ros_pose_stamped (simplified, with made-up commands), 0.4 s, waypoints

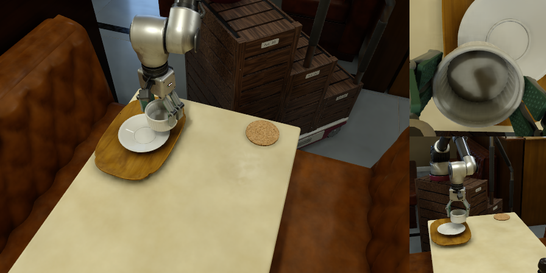R 726 421 92, -1 -1 -100, 50 -87 0, 87. Camera 908 1075 764, -28 -59 -76, -90 43 0
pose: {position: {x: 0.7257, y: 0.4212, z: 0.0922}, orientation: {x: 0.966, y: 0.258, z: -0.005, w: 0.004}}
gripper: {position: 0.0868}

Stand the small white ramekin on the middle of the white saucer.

pose: {position: {x: 0.7761, y: 0.4097, z: 0.0799}, orientation: {x: 0.966, y: 0.258, z: -0.002, w: 0.004}}
gripper: {position: 0.0779}
